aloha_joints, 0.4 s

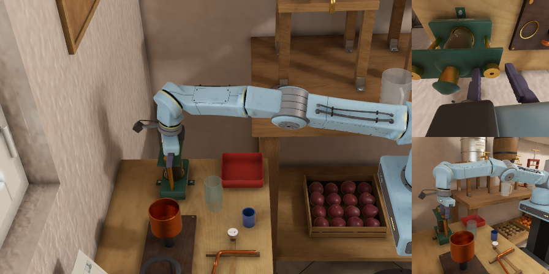R joints -2 76 -35 26 12 89 128, 814 -58 166, 16 2 -99, -21 98 -1, 40. Torso joints 582. Camera 544 1181 1224, 10 -78 -62, -100 -7 -6
[-0.031, 1.320, -0.618, 0.451, 0.203, 1.549, 2.232, 0.56, 0.582]

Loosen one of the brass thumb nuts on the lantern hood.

[-0.050, 1.297, -0.611, 0.512, 0.216, 1.501, 2.229, 0.24, 0.582]
